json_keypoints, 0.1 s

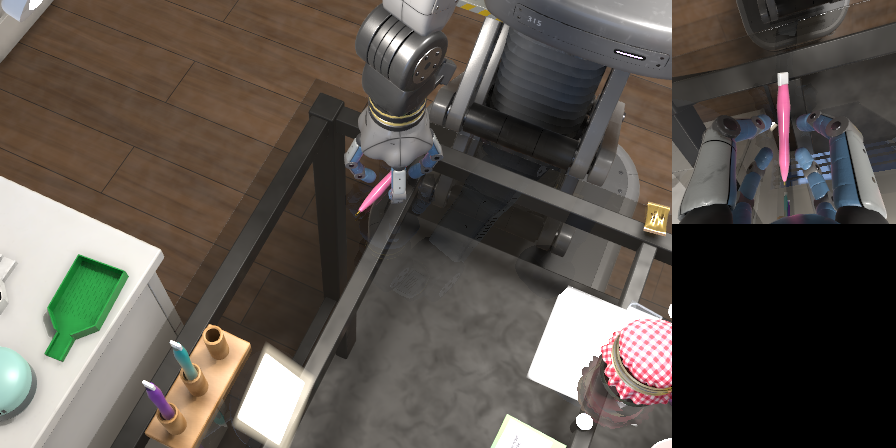R 345 -110 14, 0 1 -100, 86 52 0, 39, tips 0 -26 123, 26 0 123, 0 26 123, -26 0 123. Camera 815 63 838, -41 -22 -89, -44 90 -2
{"arm": {"points": [345.6, -110.4, 133.5, 320.0, -124.9, 13.5, 370.3, -94.4, 13.5], "thumb": [0.0, -26.3, 123.2], "index": [25.9, 0.0, 122.8], "middle": [0.0, 25.9, 122.8], "ring": [-25.9, 0.0, 122.8]}}

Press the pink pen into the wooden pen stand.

{"arm": {"points": [344.6, -110.4, 127.7, 318.9, -125.3, 7.7, 369.7, -94.5, 7.7], "thumb": [0.0, -26.5, 123.3], "index": [26.4, 0.0, 122.9], "middle": [0.0, 26.4, 122.9], "ring": [-26.4, 0.0, 122.9]}}
